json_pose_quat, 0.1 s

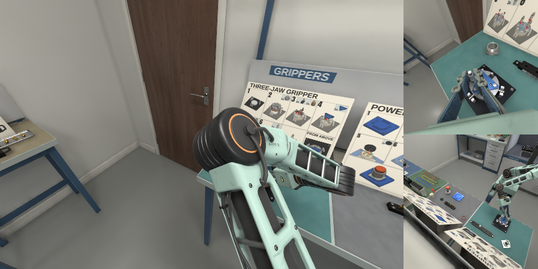R 501 195 101, 40 67 -63, 87 -50 2, 14. Base. Camera -5 180 605, 70 41 -59, 51 -86 0
{"arm": {"position": [0.501, 0.195, 0.101], "rotation": [0.207, -0.781, -0.454, -0.376], "gripper": 0.014}, "base": [0.000, 0.000, 0.000]}

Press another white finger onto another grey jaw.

{"arm": {"position": [0.501, 0.195, 0.095], "gripper": 0.000}}
